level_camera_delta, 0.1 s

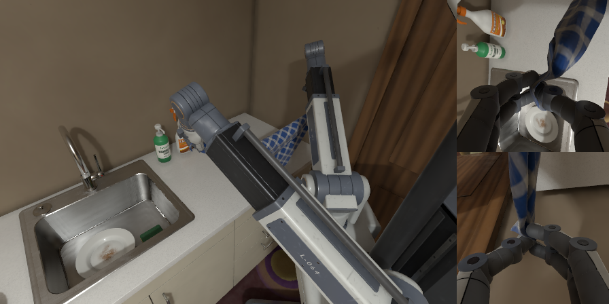R 406 441 977, 35 91 21, -60 5 80, 0, tips 0 -8 143, 12 1 145, -12 2 145. L -113 407 603, -12 81 57, 58 52 -62, 0, tips 0 7 144, 12 -2 146, -12 -2 146. Camera 1675, 0 60 80, 100 1 0

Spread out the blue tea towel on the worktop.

R517454485504506492500t500527482i500480488m500479487 L523463464503504495500t500471480i500525484m500525485
